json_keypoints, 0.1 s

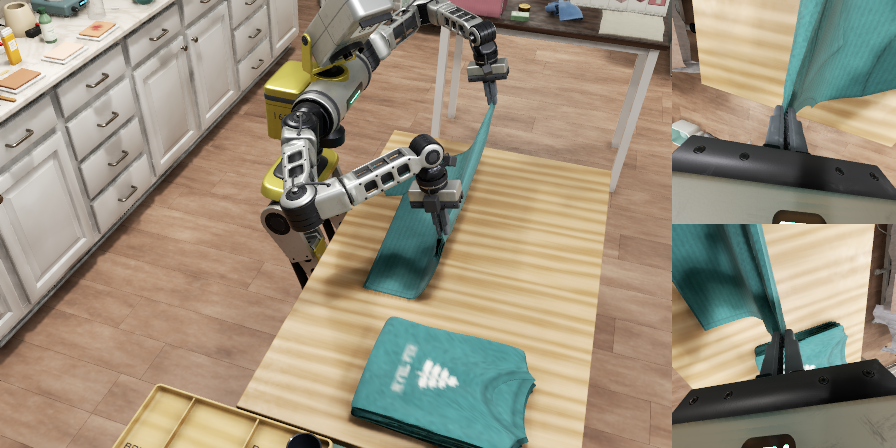R 447 -318 1044, 26 0 -96, 96 1 26, 4. L 435 307 1043, 27 0 -96, -96 -1 -27, 4. Base. Camera 657 -1497 2048, -29 71 -64, 93 37 -1
{"right": {"points": [414.8, -319.0, 1159.3, 434.8, -318.6, 1040.3, 458.3, -318.3, 1046.8]}, "left": {"points": [402.9, 307.1, 1159.0, 423.4, 307.0, 1040.2, 446.3, 307.2, 1046.5]}, "base": [0.0, 0.0, 0.000]}

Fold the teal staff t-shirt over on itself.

{"right": {"points": [437.0, -319.7, 1141.5, 457.8, -319.2, 1022.9, 477.2, -319.0, 1028.0]}, "left": {"points": [425.2, 307.4, 1141.4, 446.2, 307.3, 1022.8, 465.6, 307.5, 1028.0]}, "base": [-0.1, 0.0, 0.000]}
